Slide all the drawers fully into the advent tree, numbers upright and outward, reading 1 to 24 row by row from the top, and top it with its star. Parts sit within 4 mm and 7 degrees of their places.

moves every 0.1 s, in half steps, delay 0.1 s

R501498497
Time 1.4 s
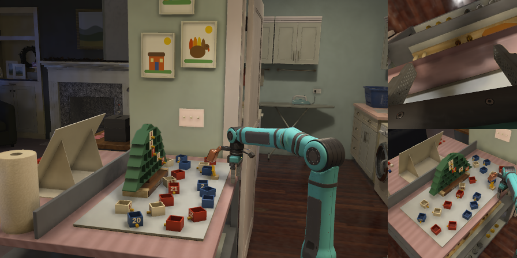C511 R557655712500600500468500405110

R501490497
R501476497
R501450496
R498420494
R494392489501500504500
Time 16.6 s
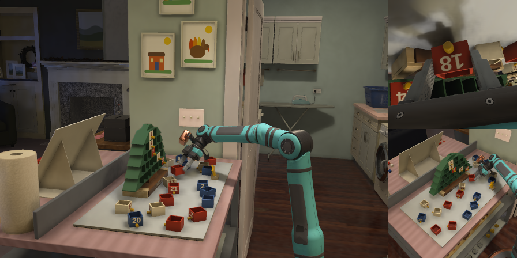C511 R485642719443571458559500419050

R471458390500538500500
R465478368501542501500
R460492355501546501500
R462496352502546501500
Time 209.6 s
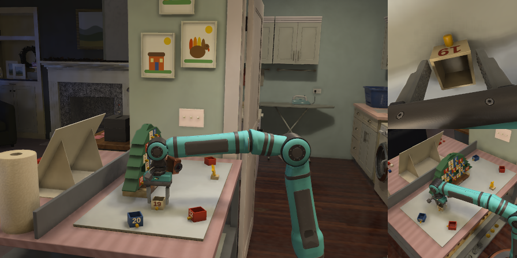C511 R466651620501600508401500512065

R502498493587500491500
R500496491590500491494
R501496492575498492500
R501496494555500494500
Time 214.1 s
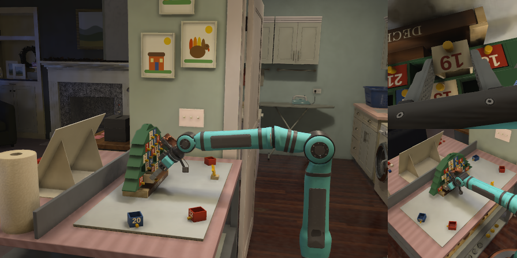C511 R455636662434574513480500402050

R480496505
hold
hold
hold
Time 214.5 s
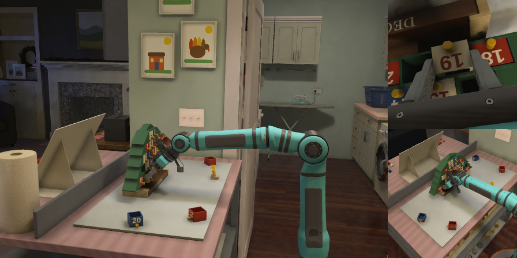C511 R450636663434573513480500402050

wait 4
R502496498
hold
hold
R502496498502500500510
R504498498502500500508
R520500495
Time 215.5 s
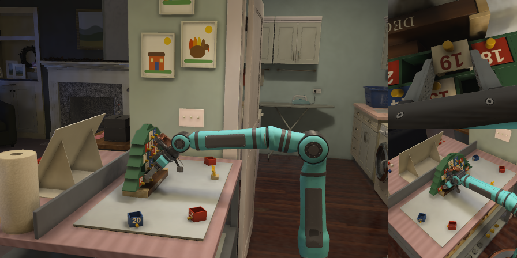C511 R450636663434574514480500402059

R534502494500500502500
R538500492
R530500493500500504500
hold
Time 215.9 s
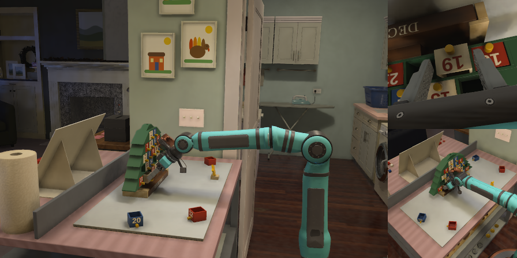C511 R455636662433573514480500402058

R506500498502500504463
R500498500
R494498502
R484496503500500502500
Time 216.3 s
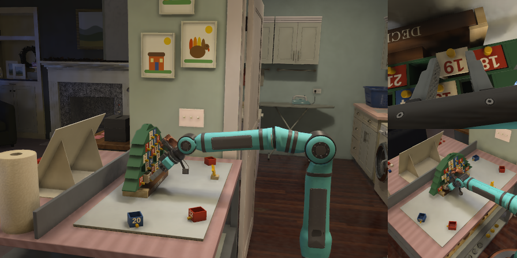C511 R456637662432572515480500402027

R474498507
R470498507
R472498507
R480496503
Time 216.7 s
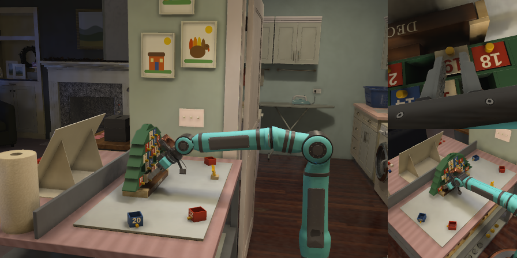C511 R451637663431571514480500402021

R486498503
hold
hold
hold
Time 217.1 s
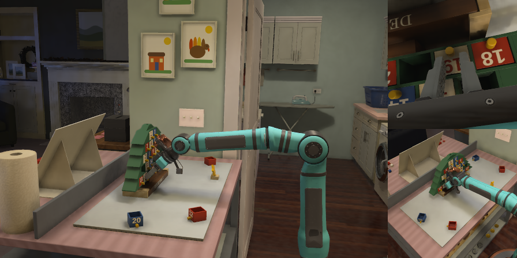C511 R449637663431571514480500402021

hold
R514498499
R528498501500502500503
R545496518500504500500
R557496540500504500506
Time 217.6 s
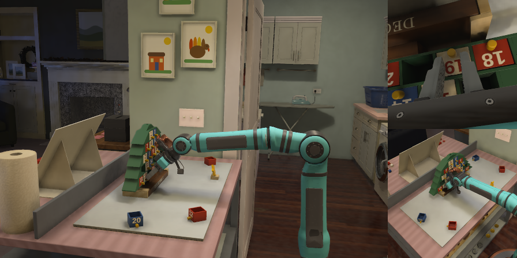C511 R452637664431571515479500402024

R560498578500506500500
R558502607500506498506
R552502635500508498500
R545502648500508498506
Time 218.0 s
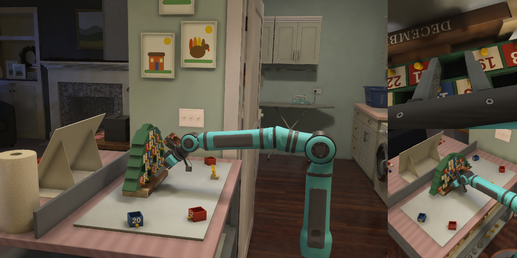C511 R462637679432572517476500403035

R540500656500508498500
R540500658500508498505
R541502659500508498500
R542502657500508498506
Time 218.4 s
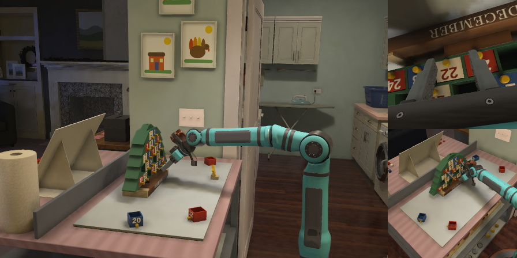C511 R468637705434572519472500404046

R541502659502508498500
R539502656502508498506
R538500658502508498500
R540502658500508498506
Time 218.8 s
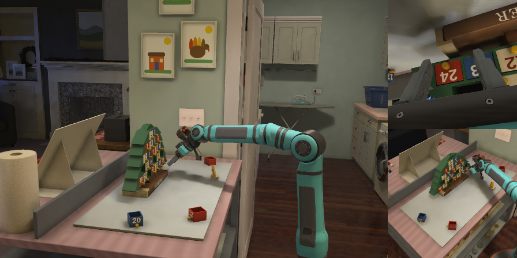C511 R474638728435573522468500405058

R540500655500508498500
R537500655500508500504
R528502652502508500500
R513502651502508500500
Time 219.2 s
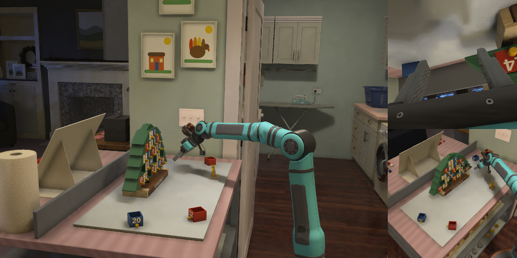C511 R481639758437574524464500407068

R490502646502508498500
R463500642
R435502630500506498500
R414506615500506500500
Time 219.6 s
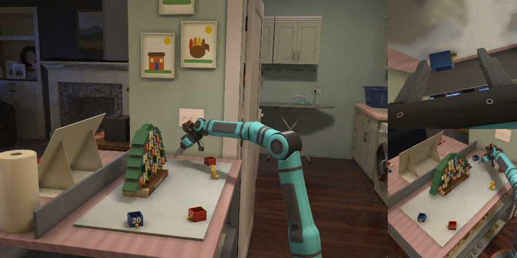C511 R476639783438574526461500408068

R404510593
R407512569502504500500
R424510543
R443506522502502502500
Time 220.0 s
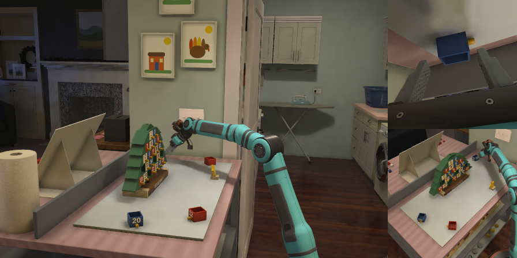C511 R461642797440575528459500409068

R468502505500502502500
hold
R498498498
hold
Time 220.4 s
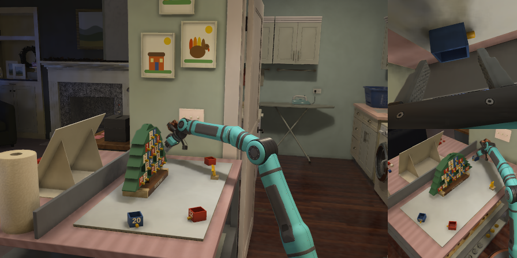C511 R457643798440575528458500409068

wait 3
R501496496
hold
hold
R498502498
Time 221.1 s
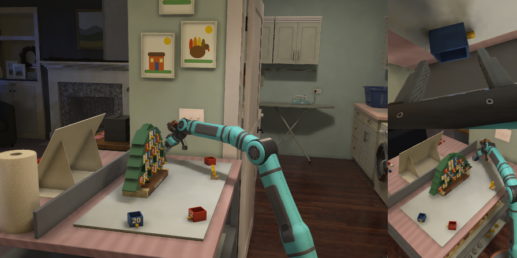C511 R457643798439574528458500409068

R492510501
R483522505
R477530510500500500495
R477528510
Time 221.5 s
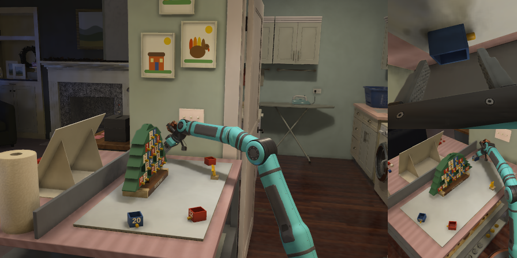C511 R455645798440574528458500409068

R483522507
R490510502
hold
hold
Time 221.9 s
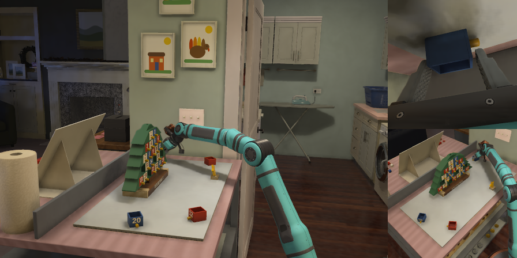C511 R452649800440575528458500409063

R502496498500500500486
hold
hold
hold
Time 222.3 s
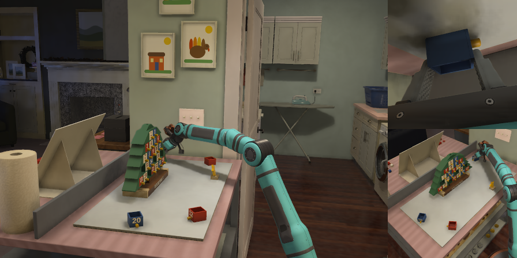C511 R452649800440575528458500409054

hold
R502496498502500500493
R502496498502500500504
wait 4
R506492489500494500500
R514488475500484500500
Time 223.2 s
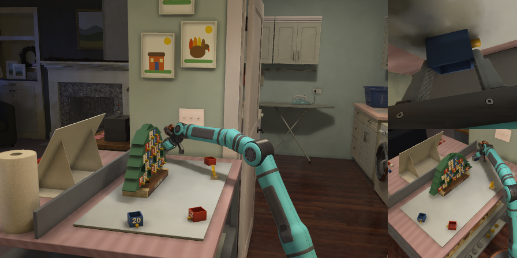C511 R452649800440575528458501409054

R529484448500466500500
R542482421500446500500
R557486391498424500500
R566488368498406500500
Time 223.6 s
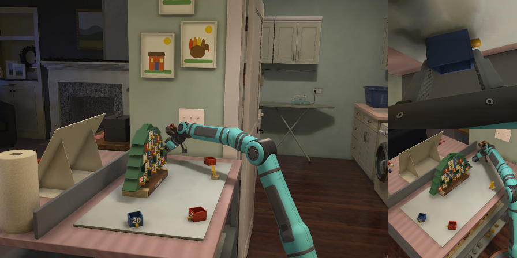C511 R456647791435575516477501403054

R569492353498394500500
R570494348498390500500
R569496353498394499500
R564498366498402499500
